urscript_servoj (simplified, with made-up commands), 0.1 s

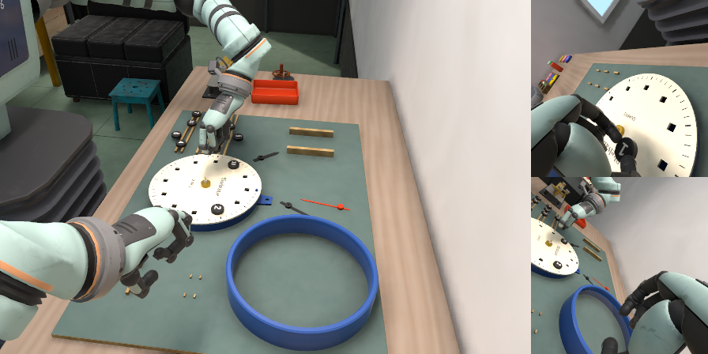R joints 67 97 -70 104 -39 46 95, 490 -310 171, 15 27 -95, 45 84 31, 17, tips 14 18 90, 14 60 92, 5 37 62. L joints 74 50 -68 96 131 -74 -38, 455 65 71, -1 0 -100, 35 94 -1, 10, tips 15 -23 91, 15 -53 92, 5 -37 54. Torso joints 215. Base. Camera 621 -597 520, -8 79 -60, 99 12 3
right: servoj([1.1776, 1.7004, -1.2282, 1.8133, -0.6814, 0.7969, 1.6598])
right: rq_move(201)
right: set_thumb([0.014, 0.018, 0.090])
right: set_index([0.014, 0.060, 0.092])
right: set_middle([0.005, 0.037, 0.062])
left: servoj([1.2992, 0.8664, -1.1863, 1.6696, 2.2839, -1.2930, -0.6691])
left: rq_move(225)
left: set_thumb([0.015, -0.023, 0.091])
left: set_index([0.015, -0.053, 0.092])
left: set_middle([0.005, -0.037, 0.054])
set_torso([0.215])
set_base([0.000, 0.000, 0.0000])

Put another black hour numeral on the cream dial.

right: servoj([1.1768, 1.7025, -1.2274, 1.8147, -0.6787, 0.7971, 1.6575])
right: set_thumb([0.013, 0.018, 0.090])
right: set_index([0.013, 0.060, 0.092])
left: servoj([1.3731, 0.7059, -1.2131, 1.4803, 2.2994, -1.3027, -0.6928])
left: rq_move(255)
left: set_thumb([0.015, -0.032, 0.086])
left: set_index([0.017, -0.043, 0.086])
left: set_middle([0.005, -0.037, 0.053])
set_base([0.000, 0.000, -0.0003])
